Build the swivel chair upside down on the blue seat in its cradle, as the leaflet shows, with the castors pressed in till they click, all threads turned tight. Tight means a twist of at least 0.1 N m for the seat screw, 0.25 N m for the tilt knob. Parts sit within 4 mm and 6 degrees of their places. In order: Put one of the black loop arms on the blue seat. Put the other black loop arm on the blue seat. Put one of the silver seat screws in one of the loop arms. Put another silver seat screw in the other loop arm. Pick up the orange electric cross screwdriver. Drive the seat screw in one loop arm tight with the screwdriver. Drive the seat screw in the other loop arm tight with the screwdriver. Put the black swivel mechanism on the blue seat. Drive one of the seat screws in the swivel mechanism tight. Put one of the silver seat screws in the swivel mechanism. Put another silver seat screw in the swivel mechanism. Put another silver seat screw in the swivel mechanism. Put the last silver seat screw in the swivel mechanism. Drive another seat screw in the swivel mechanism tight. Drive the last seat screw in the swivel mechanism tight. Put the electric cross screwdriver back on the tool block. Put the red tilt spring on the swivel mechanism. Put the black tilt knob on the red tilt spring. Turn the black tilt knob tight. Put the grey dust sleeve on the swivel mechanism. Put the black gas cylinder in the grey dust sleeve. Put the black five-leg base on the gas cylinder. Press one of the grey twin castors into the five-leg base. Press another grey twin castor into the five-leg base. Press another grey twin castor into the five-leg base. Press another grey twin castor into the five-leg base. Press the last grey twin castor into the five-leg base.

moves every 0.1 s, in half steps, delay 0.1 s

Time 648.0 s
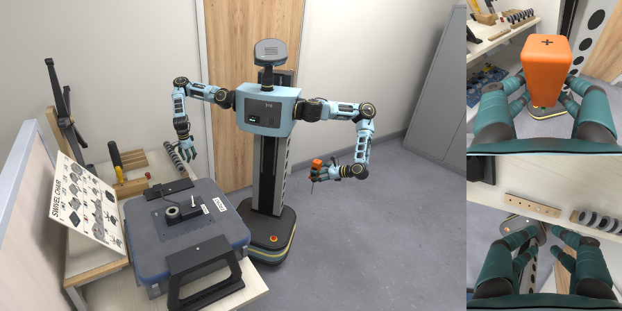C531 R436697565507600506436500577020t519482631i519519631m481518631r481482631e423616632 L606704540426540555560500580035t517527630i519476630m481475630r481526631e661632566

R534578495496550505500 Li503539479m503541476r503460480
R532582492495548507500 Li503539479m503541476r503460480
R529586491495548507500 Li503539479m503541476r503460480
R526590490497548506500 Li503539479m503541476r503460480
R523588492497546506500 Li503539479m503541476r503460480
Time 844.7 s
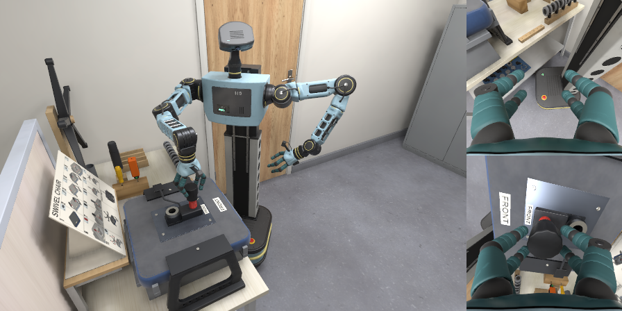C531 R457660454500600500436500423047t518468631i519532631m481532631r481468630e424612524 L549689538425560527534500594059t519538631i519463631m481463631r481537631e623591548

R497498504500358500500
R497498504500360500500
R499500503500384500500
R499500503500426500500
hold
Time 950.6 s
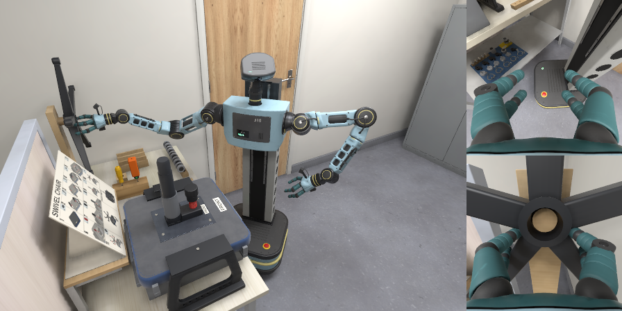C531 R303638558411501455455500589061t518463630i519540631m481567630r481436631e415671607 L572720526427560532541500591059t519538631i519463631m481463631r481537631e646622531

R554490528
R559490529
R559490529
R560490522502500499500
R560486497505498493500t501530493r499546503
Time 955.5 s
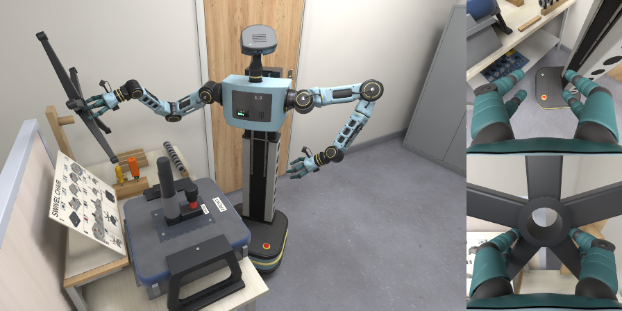C531 R337605529414526455454500589061t518462631i519540631m481566630r481435631e413639604 L571688526427560532541500591059t519538631i519463631m481463631r481537631e646590532

R506436503i498456486m498453504r498540504e499444498 L505446502e500446500
R506436503i498456486m498453504r498539504e499444498 L504446503e500446500
R506438503i498456486m498453504r498539504e499444498 L504446503e500446500
R506440503i498456486m498453504r498539504e499446498 L504448503e501448497
R508438502i498456486m498453504r498539504e499444498 L505446502e500446500
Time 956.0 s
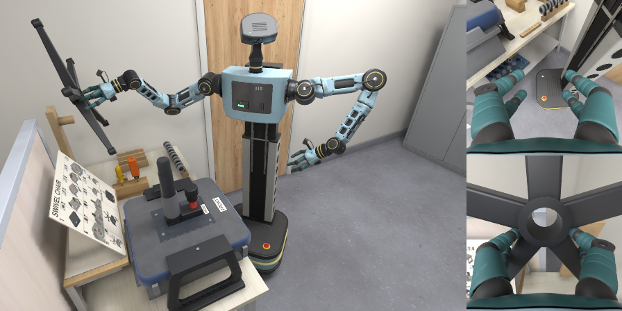C531 R337594529414526455454500589061t518462631i519540631m481566630r481435631e413628604 L571677526427560532541500591059t519538631i519463631m481463631r481537631e646579532

R507438501i498456486m498453504r498539504e499444498 L505446502e500446500
R508434502i498456486m498453504r498539504e497442499 L504444500e500446500
R506438503i498456486m498453504r498539504e499444498 L504446503e500448500
R506436503i498456486m498454504r498539504e499444498 L504446503e500446500
R506438503i498456486m498454504r498539504e499444498 L504446503e500446500
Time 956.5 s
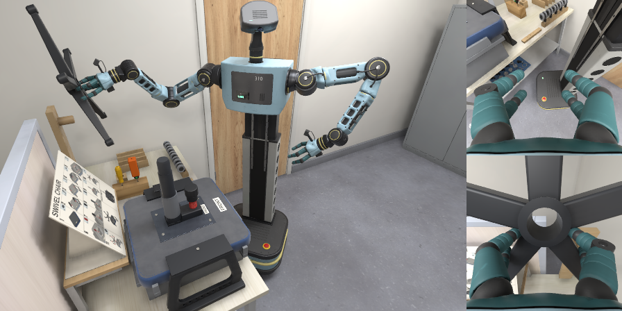C531 R337583529414526455454500589061t518462631i519540631m481566630r481435631e413617604 L571666526427560532541500591059t519538631i519463631m481463631r481537631e646567532

R506436503i498456486m498454504r498538504e499444498 L505446502e499446498
R508438502i498456486m498454504r498538504e499444498 L505446502e499446498
R508438502i498456486m498454504r498538504e499444498 L505448502e501448497
R508438502i498456486m498454504r498538504e500444500 L505448502e501448497
R506436503i498456486m498454504r498538504e499442498 L505446502e499446498
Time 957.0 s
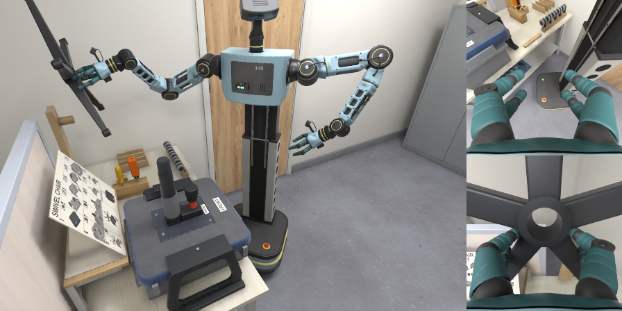C531 R337570529414526455454500589061t518462631i519540631m481566630r481435631e413606604 L571654526427560532541500591059t519538631i519463631m481463631r481537631e646556531

R506436503i498456486m498454504r497538504e499444498 L505444502e500446500
R506436503i498456486m497454504r497538504e499444498 L504444503e500446500
R506438503i498456486m497454504r497538504e499444498 L504446503e499448498
R508442502i498456486m497454504r497537504e500446500 L504452503e500450496
R508450502i498456486m497454504r497537504e503452501 L505458502e501456493
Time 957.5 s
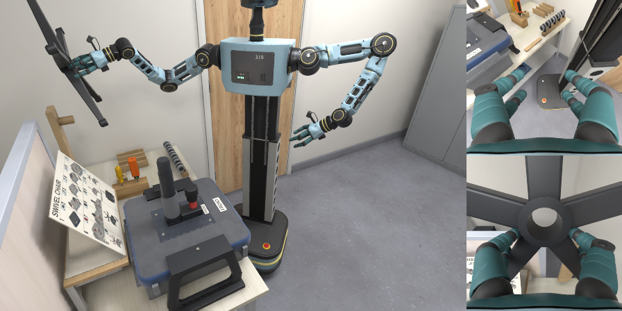C531 R337560529414526455454500589061t518462631i519539631m481566630r481435631e413594604 L571644526427560532541500591059t519538631i519463631m481463631r481537631e646545531

R508458502i498456486m497454504r497537504e503460501 L505468502e501466493
R508468502i498456486m497455504r497537504e503474501 L505476502e502476495
Ri498456487m497455504r497537505
Ri498456486m497455504r497537504
Ri498456486m497455504r497537504
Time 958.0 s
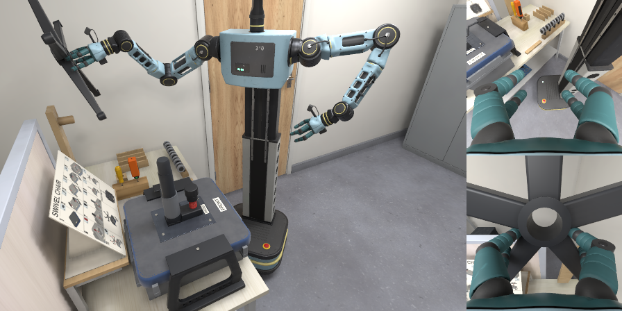C531 R337555529414526455454500589061t518462631i519539631m481566630r481435630e414589604 L571638526427560532541500591059t519538631i519463631m481463631r481537631e646540530

Ri498456486m497455504r497537504 L505498502
Ri498456486m497455504r497537504
Ri498456486m497455504r497537504
Ri498456486m497455504r497537504
R512494498500498500500i498456486m497455504r497537504
R522502486503494496500i498456486m497455504r497537504
R539516467505488493500i497456486m497455504r497537504
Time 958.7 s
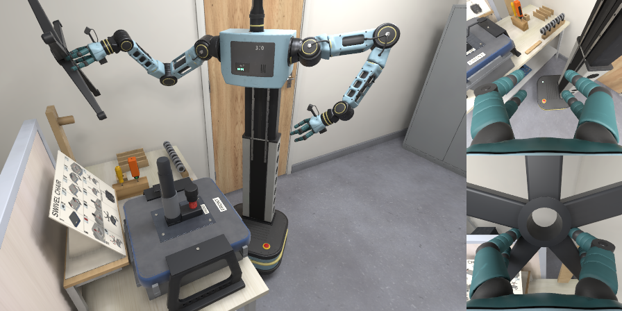C531 R337555528415527455453500588061t518462631i519539631m481566630r481435630e414589604 L571638526427560532541500591059t519538631i519463631m481463631r481537631e646540531

R555528447508484486500i497456486m497455504r497537504
R571540429511478483500i497456486m497455504r497537504e488482495
R581546419514474479500i497456486m497456504r497537504
R587552414517472477500i497456486m497456504r497537504
R591552412520472478500i497456486m497456504r497537504
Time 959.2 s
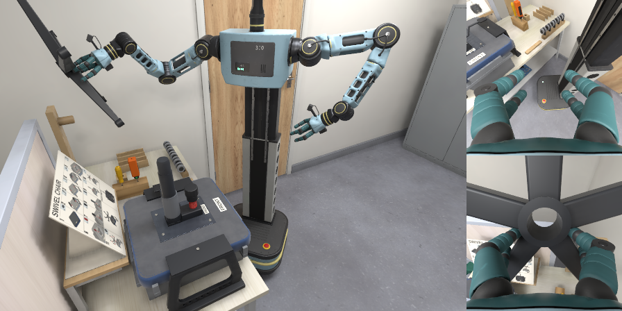C531 R352567511429544445439500579061t518462631i519539631m481566630r481435630e411586603 L571638526427560532541500591059t519538631i519463631m481463631r481537631e646540530

R592552411520474478500i497456487m497456504r497537505e467448477
R594552410520474478500i497456487m497456504r497537505e465436474
R597552410520476478500i497456486m497456504r497537504e464428463
R597550415522478479500t500531492i500455485m500447503r500553503e470446446
R597550419522480479500
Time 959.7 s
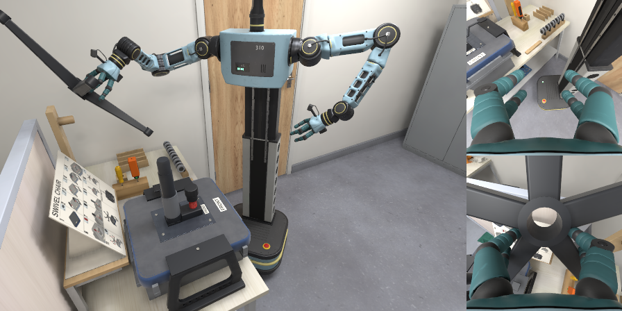C531 R371580492447563444427499569061t518462631i519539631m481566630r481436631e404574596 L571638526427560532541500591059t519538631i519463631m481463631r481537631e646540530

R598546421522482479500
R605542417521484480500
R610538414522486481500
R616534416522490481500
R621532420522494481500
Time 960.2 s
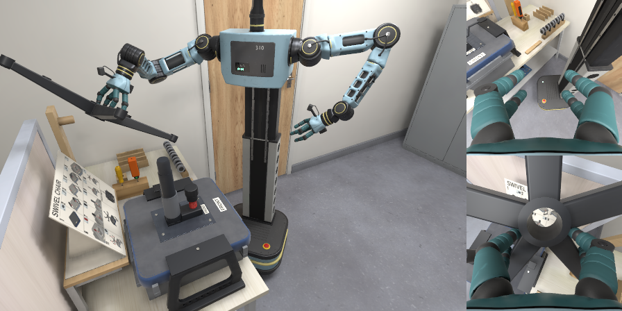C531 R389590477461578452422500562061t518462631i519539631m481566630r481436631e407581572 L571638526427560532541500591059t519538631i519463631m481463631r481537631e646540531

R623528426523498480500
R625526429523502480500
R627522433523506480500e563496379
R629520436523510480500e571488384
R629516441522516479500e578482389
